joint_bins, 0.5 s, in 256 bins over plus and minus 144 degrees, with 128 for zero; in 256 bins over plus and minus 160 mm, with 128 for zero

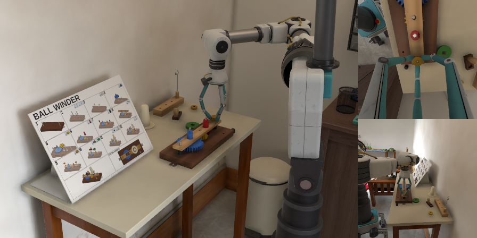R joints 37 88 -35 124 -92 89 -92, 353 -360 76, 0 0 -100, 60 -80 0, 23, tips 0 -18 199, 16 9 199, -15 9 199. Torso joints 300. Base. Camera 63 1324 869, 23 -88 -43, -97 -25 1

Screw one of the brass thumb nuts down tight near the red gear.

127 128 129 128 128 128 181 12 128 128 128 128 128 128 128 128 128 128 128 128 128
